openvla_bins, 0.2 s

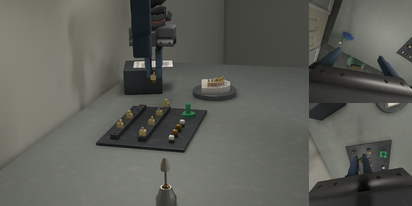R -1 -76 1306, 3 95 31, 98 3 -20, 13. L -14 -81 633, 4 95 31, -1 -31 95, 110. Base. Camera 437, -4 -95 -31

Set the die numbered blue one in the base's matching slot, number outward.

158 119 149 127 116 126 0 128 127 129 128 128 128 255 128 128 128
